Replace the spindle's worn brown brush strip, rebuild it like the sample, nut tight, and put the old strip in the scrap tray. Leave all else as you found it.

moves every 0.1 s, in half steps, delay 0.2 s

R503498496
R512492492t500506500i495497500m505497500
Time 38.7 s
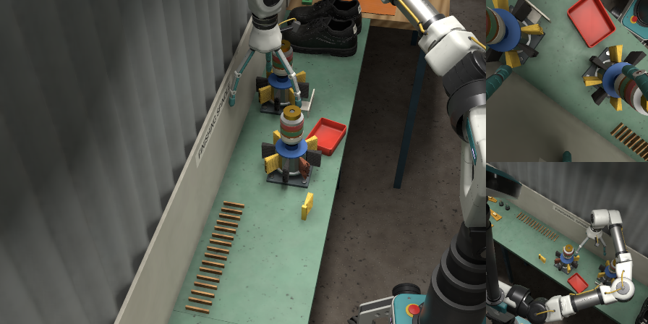C545 R503751559500600500490500401175t500404700i583548700m417548700e576691608

R526486483500502500500t500512500i490494500m510494500
R543472468500504500500t500511500i490494500m510494500
R562462450500508500500t500511500i491495500m509495500
R567452432500508500500t500511500i490495500m510495500
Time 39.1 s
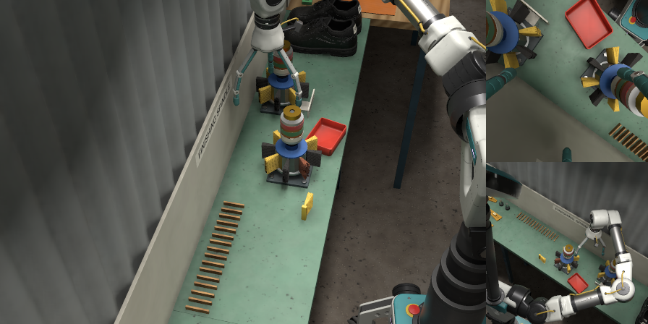C545 R506749557500600500489500401156t500415700i573542700m427542700e578691608

R566448418500510500500t500511500i491495500m509495500
R549450412500510500500t500511500i491495500m509495500
R527456410500508498500t500511500i491494500m509494500e474460466
R513472421500506498500t500511500i491494500m509494500
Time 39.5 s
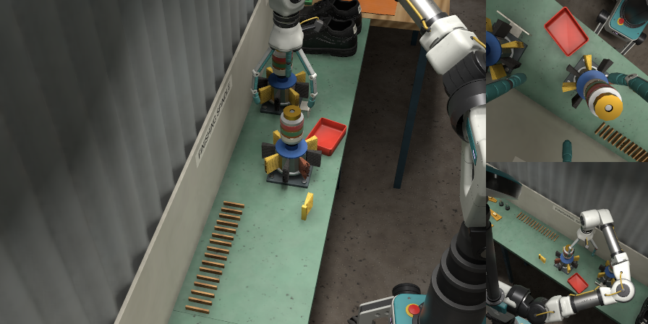C545 R517741545499600500483500401128t500430700i561536700m439536700e578686607

R503490437500506498500t500511500i490494500m510494500
R502512460498504500500t500511500i490495500m510495500
R502528480t500511500i490495500m510495500
R502536492t500512500i490494500m510494500
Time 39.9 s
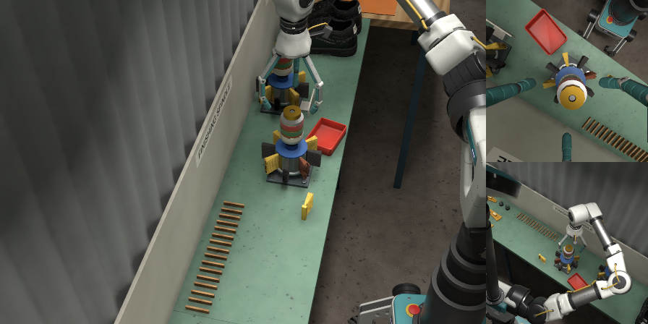C545 R518738534500600501480501402098t500445700i549528700m451528700e573681601

R502534498t500512500i490494500m510494500
R502522498t500512500i490494500m510494500
R502510498t500505500i491495500m509495500
Rt500504500i495497500m505497500
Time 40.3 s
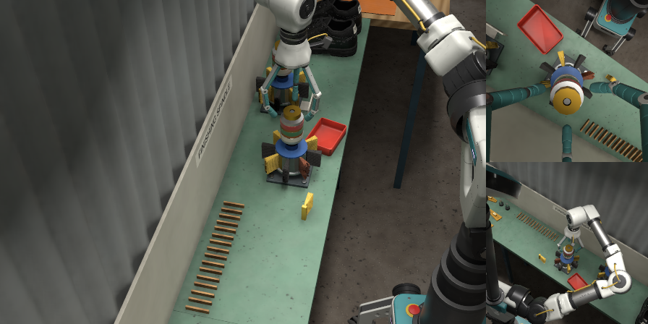C545 R518744533500600500480500402068t500462700i536521700m464521700e573684602

Rt500505499i496498499m504498499
Rt500512497i489493497m511493497
Rt500499500i499500500m501500500
Rt500495501
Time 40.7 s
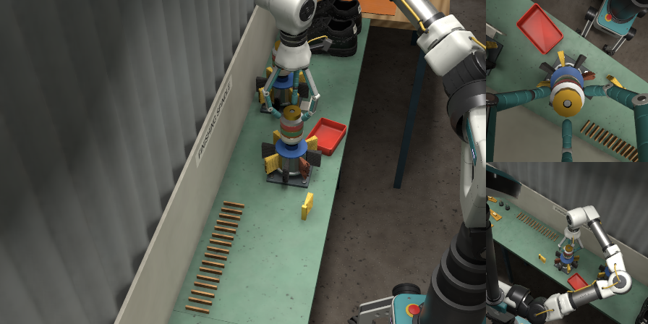C545 R518745533500600500480500402049t500470698i527516699m473516699e573684602

hold
R503496495t500499500
Ri501500500m499500500
hold
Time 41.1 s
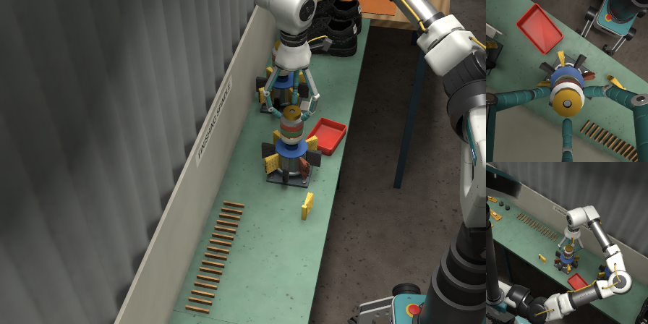C545 R518745533500600500480500402055t500465699i529517699m471517699e573684602

R503496496
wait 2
R500502498t500503500i497498500m503498500
R500506498t500508500i492496500m508495500
Rt500511500i490494500m510494500
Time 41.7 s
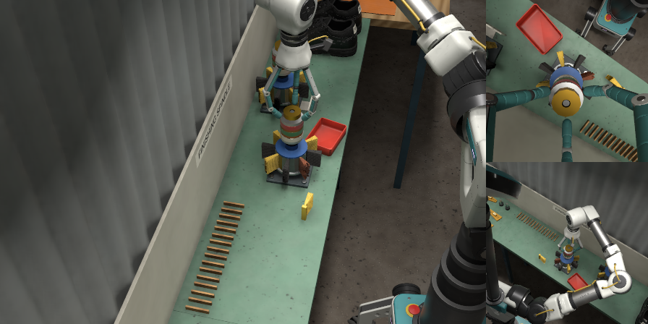C545 R518745533500600500480500402054t500466699i529517699m471517699e572684602

R500502498502496500500t500511500i491495500m509495500
R503498496502486500500t500503499i496497498m505497498
R503498496500470500500t500509496i488493495m513493495
R503500496500436500500t500515494i481488492m520489492
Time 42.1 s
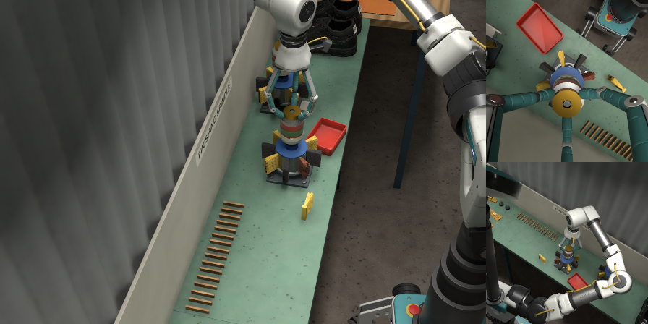C545 R518745533500600500482500402039t500474700i522513700m478513700e572684602

R502498498500402500500i483489494e498516508
R503496496500376500500t500514496i483488494m520491493
R503496496500368500500
R503496496500366500500m520492494
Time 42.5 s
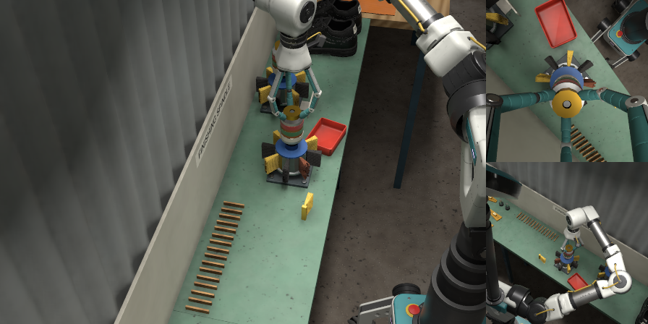C545 R518746533500600500530500405036t500475698i520513699m478511699e571686602

R502496498500366500500e496520507
R503496496500366502500
R503496496500366502500
R503496496500366502500
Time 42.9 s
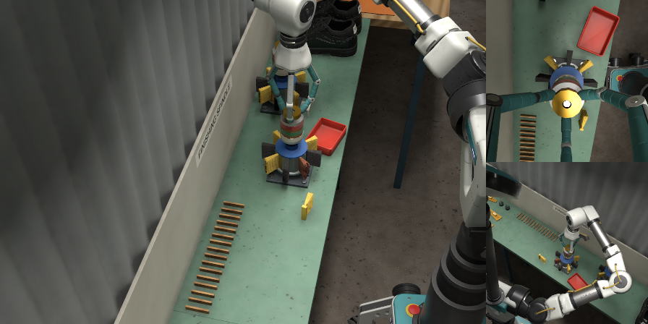C545 R518746533500600500589500454036t500475698i521513699m478511699e570690603

R502496498500366500500e497518505
R502496498500366500500
R503496496500366502500
R503496496500364502500
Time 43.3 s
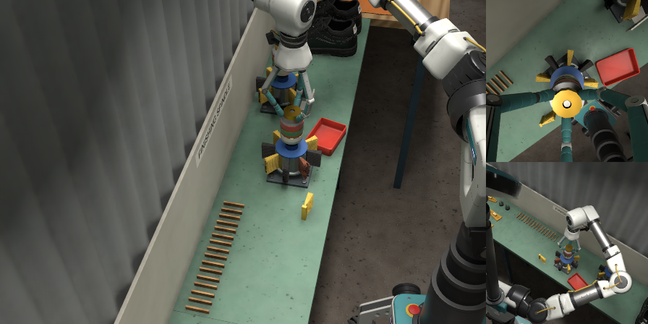C545 R518746533500600500595500530036t500475698i521513699m479511699e568693603

R502496498500364502500e495520503
R502496498500366500500
R502496498500366500500t500513497i483487494m520492494
R503496496500366500500e495518503
